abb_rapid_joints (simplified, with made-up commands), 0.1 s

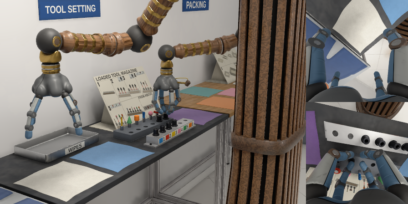R joints 76 39 -122 107 33 -85 -6, 465 -197 107, 0 0 -100, 56 83 0, 32, tips 0 -26 179, 25 0 178, 0 26 179, -26 0 179. L joints -23 43 99 108 -43 -97 5, 439 569 231, 0 0 -100, 0 -100 0, 195, tips 0 110 179, 110 0 179, 0 -110 179, -110 0 179. Torso joints 696. Base. Camera -584 1523 648, 53 -81 -24, -84 -55 0
T_ROB_R: MoveAbsJ [75.9,39.3,-121.8,107.1,32.6,-84.7,-6.3], v10, fine, tool0;
T_ROB_R: g_MoveTo 32.4;
T_ROB_R: Set_thumb [0.0,-26.2,179.0];
T_ROB_R: Set_index [25.4,0.2,178.3];
T_ROB_R: Set_middle [-0.4,25.9,178.7];
T_ROB_R: Set_ring [-25.8,0.1,178.8];
T_ROB_L: MoveAbsJ [-23.3,43.1,98.7,108.0,-42.8,-97.4,4.7], v10, fine, tool0;
T_ROB_L: g_MoveTo 195.4;
T_ROB_L: Set_thumb [0.0,109.8,178.8];
T_ROB_L: Set_index [109.8,0.0,178.8];
T_ROB_L: Set_middle [-0.1,-109.8,178.8];
T_ROB_L: Set_ring [-109.8,0.0,178.8];
Set_torso [695.7];
Set_base [0.0,0.0,0.0];

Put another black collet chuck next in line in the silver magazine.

T_ROB_R: MoveAbsJ [73.8,39.1,-118.2,104.5,33.6,-84.4,-8.4], v150, fine, tool0;
T_ROB_R: g_MoveTo 32.2;
T_ROB_R: Set_thumb [0.0,-25.8,178.3];
T_ROB_R: Set_index [25.8,0.2,178.4];
T_ROB_R: Set_middle [-0.3,26.1,178.8];
T_ROB_R: Set_ring [-25.7,0.1,178.8];
